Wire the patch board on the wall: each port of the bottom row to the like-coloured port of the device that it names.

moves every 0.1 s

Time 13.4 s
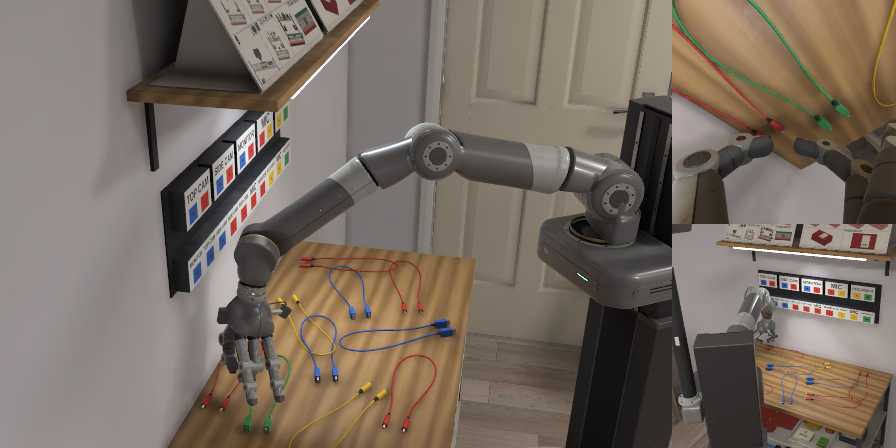C525 R452751597483597481553493416023t500475658i530625657m500522660r470625657e551639629

R476508505
R484505503
R491503502
hold
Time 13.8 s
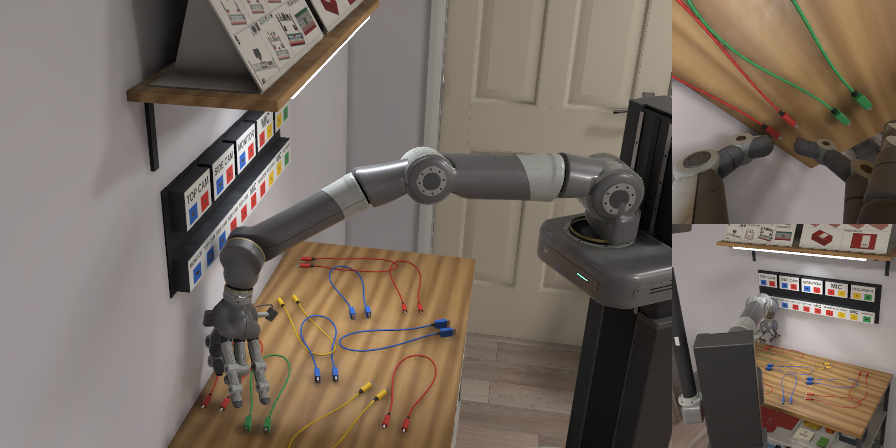C525 R446754598482596480553493416023t500475658i530625657m500522660r470625657e549651629

hold
hold
R500502499
R500505499
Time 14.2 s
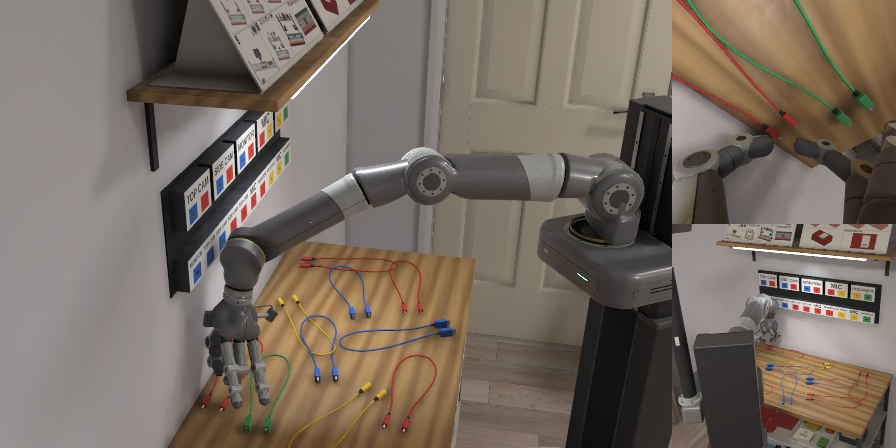C525 R446754598482596480553493416023t500475658i530625657m500522660r470625657e549652629

R500513498
R500518498
R500521498500499500500
R500519498
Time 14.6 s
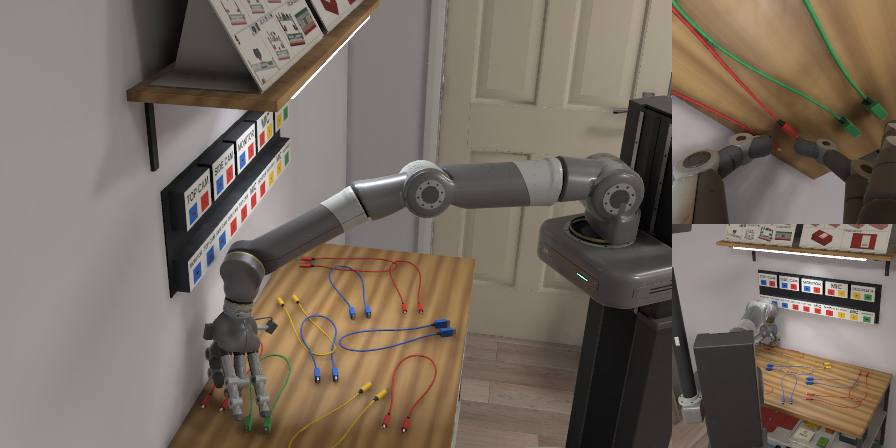C525 R446762597482596480554493416023t500475658i530625657m500522660r470625657e548658628

R500517499
R500513500
R500509501
R500507500
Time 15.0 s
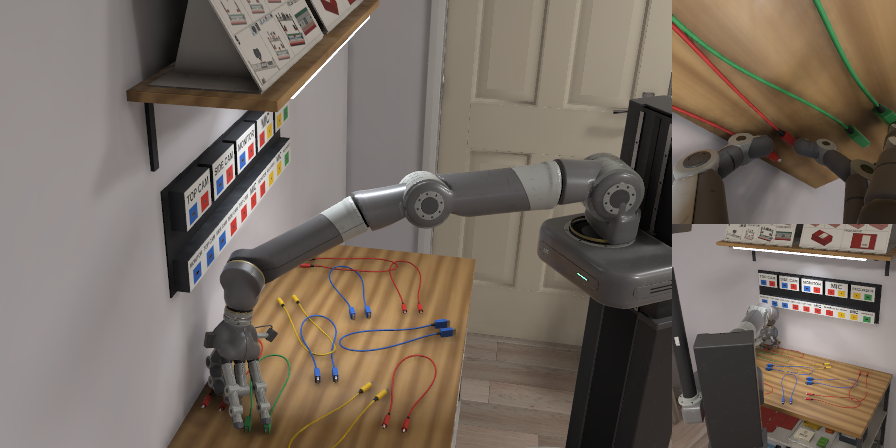C525 R446766597483596479554492416023t500475658i530628654m500522660r470625657e548664628

R500506499501500501500
Ri500496503
Ri500496504
Ri500494505
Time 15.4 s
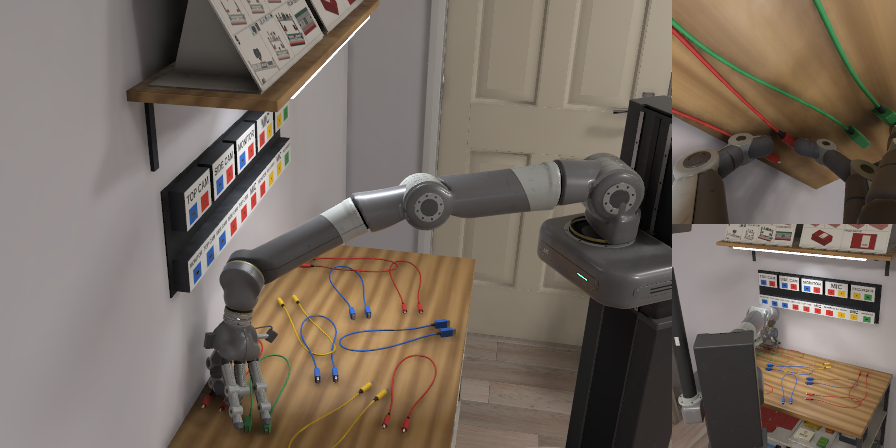C525 R446767597483596479554491416023t500475658i530628654m500522660r470625657e548665628

hold
Ri500493506
hold
R500503500
R501503500
